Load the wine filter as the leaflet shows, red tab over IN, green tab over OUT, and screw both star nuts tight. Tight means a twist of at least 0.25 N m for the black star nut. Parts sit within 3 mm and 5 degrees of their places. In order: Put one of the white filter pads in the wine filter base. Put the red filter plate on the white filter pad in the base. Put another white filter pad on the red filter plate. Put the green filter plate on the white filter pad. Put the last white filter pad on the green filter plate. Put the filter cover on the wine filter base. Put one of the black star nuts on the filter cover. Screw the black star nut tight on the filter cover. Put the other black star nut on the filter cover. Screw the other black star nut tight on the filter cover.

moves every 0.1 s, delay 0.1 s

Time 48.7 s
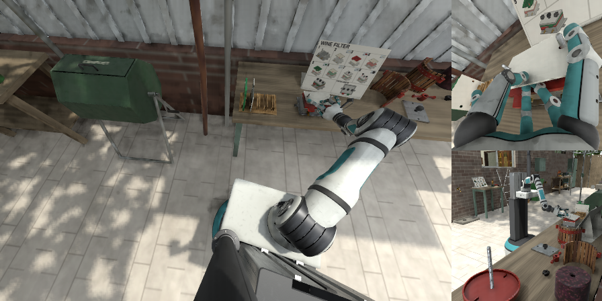C564 R652678420480529594500595470003t500492646i589471645m505508648r493508649l400467640e614588310

R499500494t500500499m500500499r500500499
R498500491t500499499i502500499m500500499r500501499l499500499
R498501490t500496499i503499499m502503499r498503499
R499504490t500492500i513496493m503505499r498504499l493498494
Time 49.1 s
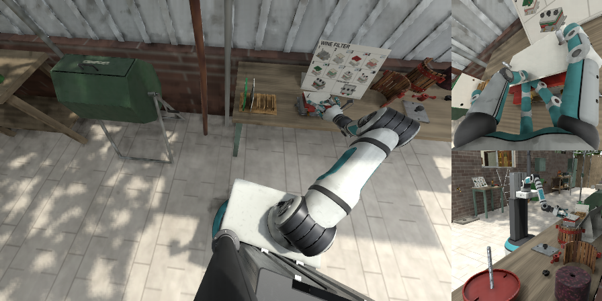C564 R651679417480529594500595470007t500489645i591471644m507509647r492509648l400468640e614586309

R499506490i516495490l490497492
R499506490t500496501i515495490m502503500l490497492
R498502487t500500501i511496492m501501500r500501500l493498494
R498498482i508497494
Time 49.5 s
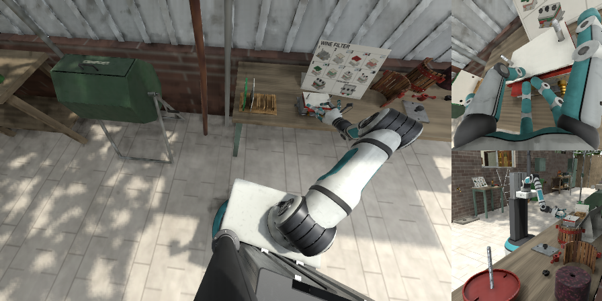C564 R651681413480529594500595470017t500483646i606466635m509513647r490513647l391465632e615586308

R498495483l498499498
Ri502499498
R499499498l499499499
Ri502500498
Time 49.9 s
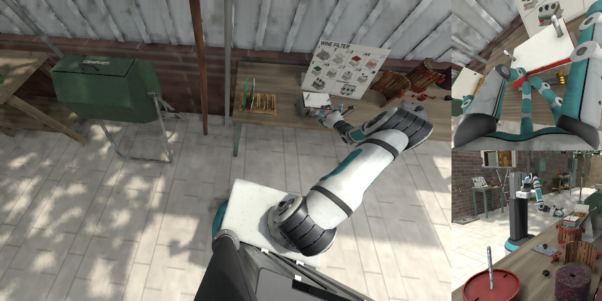C564 R651680408480529594500596470016t500484646i611464631m509513647r490513647l388464630e616583306

R499499499
R499495499499501501500t500497500m502503500r498503499
R499490498497504502500t500494500i503499497m504505500r497505499
R498482498494508504500
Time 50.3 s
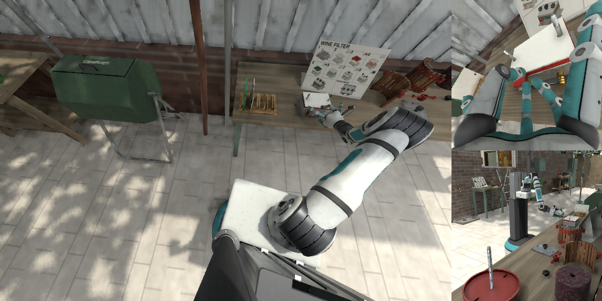C564 R650680408481530593499595469019t500482646i611464631m510514647r490514647l388463629e616582306

R497476498492512506500m502503500
R492473499491514507500i502499498
R485473500491515508500
R475475503490514509500
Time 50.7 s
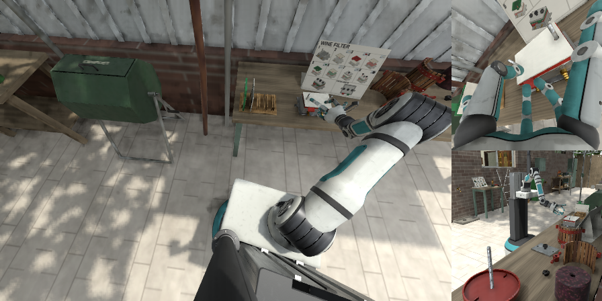C564 R649671408494540592484590460028t500478646i612464630m513518647r487517646l388463629e609569304

R463478506490513510500
R454480508490513510500
R449481509490513509500
R448481509490512509500
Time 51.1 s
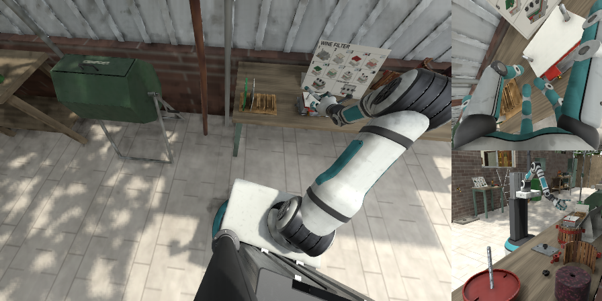C564 R633662410506552585463580453028t500478646i613463629m513518647r487518646l388463629e594553303

R448481509491512510500
R449482510492513510500
R448483510492513510500
R447485510493513510500
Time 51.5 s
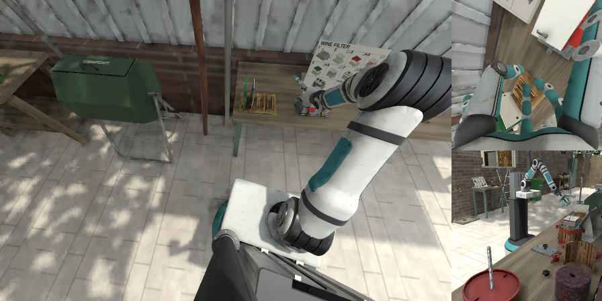C564 R611655415512564576443567453028t500478646i613463629m513518647r487518646l388463629e578543301

R448486510493514510500
R449489511493514511500
R450490511493513511500
R450494510493513511500
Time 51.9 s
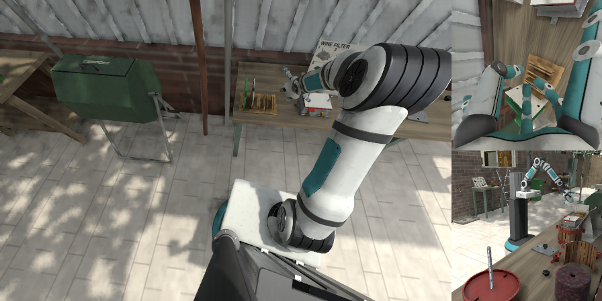C564 R590650419516574566424552460028t500478646i613463629m513518647r487518646l388463629e566539300

R450495510493513511500
R451496510493513511500
R453496510493514511500
R454498510493514511500
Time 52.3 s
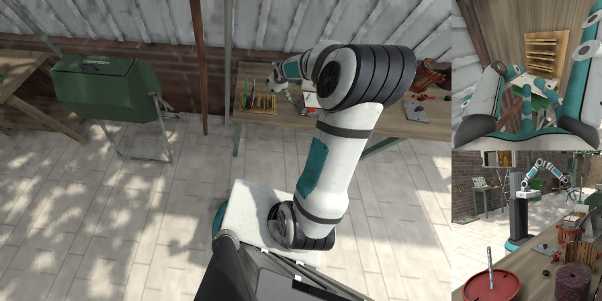C564 R568648424516583554411535472028t500478646i613463629m513518647r487518646l388463629e557541303

R455499511493513511500
R455500511492513512500
R456499511492513512500
R458500510492513511500
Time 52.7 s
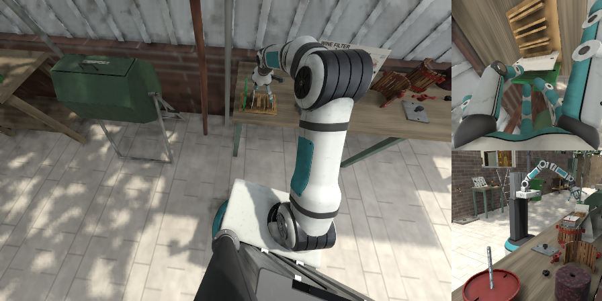C564 R549649428511590541402517489028t500478646i613463629m513518647r487518646l388463629e550547309

R461504509492513511500
R469509507492512510500
R483515505493510507500
R493514502494506505500
